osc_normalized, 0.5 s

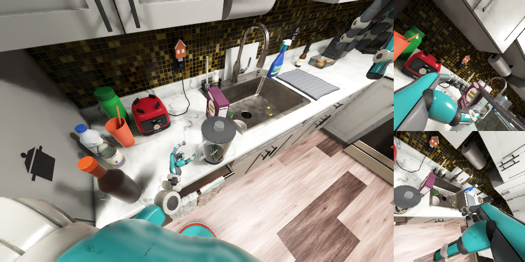R 299 -106 501, 0 0 -100, 100 0 0, 63, tips 10 -8 81, 14 69 82, 3 70 83, -8 70 80, -19 69 68. L 303 116 180, 83 -54 15, -53 -84 -8, 46, tips 10 -3 82, 16 -59 83, 4 -59 83, -6 -26 44, -14 -26 40. Camera 93 22 562, 60 18 -78, 29 -96 0

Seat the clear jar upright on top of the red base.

[0.001, -0.007, -0.001, 0.000, 0.000, 0.000, -1.00, 0.000, 0.000, 0.000, 0.000, 0.000, 0.000, 0.000, 0.000, 0.000, 0.000, 0.000, 0.000, 0.000, 0.000, 0.000, -0.012, -0.051, -0.162, -0.205, -0.153, 0.318, -0.47, 0.000, 0.000, 0.000, 0.000, 0.000, 0.000, 0.000, 0.000, 0.000, 0.000, 0.000, 0.000, 0.000, 0.000, 0.000]
